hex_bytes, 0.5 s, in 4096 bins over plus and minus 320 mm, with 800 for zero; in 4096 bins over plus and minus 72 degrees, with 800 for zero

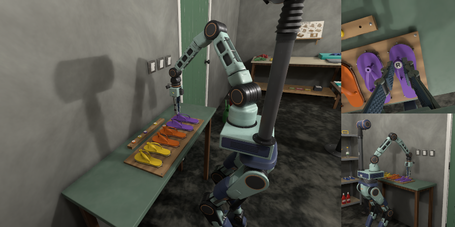R 19 535 1142, 0 100 -1, 47 0 88, 21. Base. Camera 612, -2 44 90, 100 6 0

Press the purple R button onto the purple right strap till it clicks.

7FD80187F800800800FFF800800800
